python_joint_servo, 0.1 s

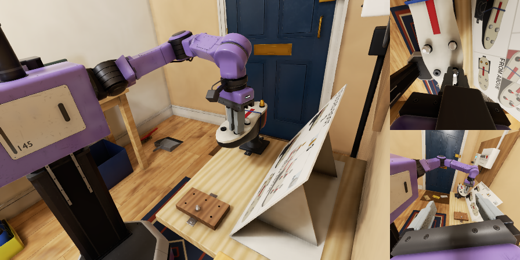R joints 133 79 63 129 11 -55 99, 364 -90 1174, -6 99 -15, 90 12 41, 94. L joints 127 72 56 100 65 111 -112, 484 404 966, 0 1 -100, 98 -18 0, 14. Torso joints 690. Camera 827 -36 1293, -67 55 -50, 69 71 -14
right.servo_j([2.322, 1.384, 1.105, 2.253, 0.187, -0.959, 1.729])
right.gripper.move(0.094)
left.servo_j([2.225, 1.262, 0.985, 1.745, 1.130, 1.936, -1.949])
left.gripper.move(0.014)
torso.move(0.690)

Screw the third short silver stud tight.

right.servo_j([2.322, 1.384, 1.105, 2.252, 0.188, -0.961, 1.730])
left.servo_j([2.222, 1.262, 0.990, 1.747, 1.128, 1.934, -2.505])
left.gripper.move(0.010)
